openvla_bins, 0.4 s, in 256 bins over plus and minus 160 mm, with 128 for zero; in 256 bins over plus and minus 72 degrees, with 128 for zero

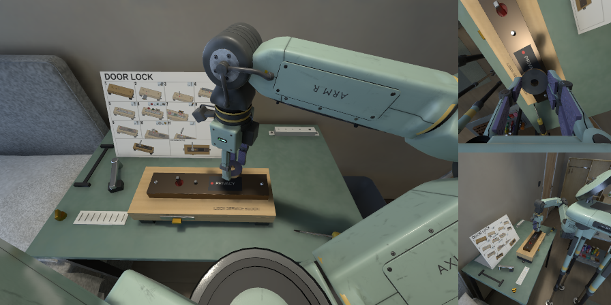R 8 30 436, 0 67 75, 45 -67 59, 45. Base. Head 22 48. Camera 534, 0 -67 -74

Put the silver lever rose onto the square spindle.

48 115 115 128 132 132 77 128 128 128 128 128
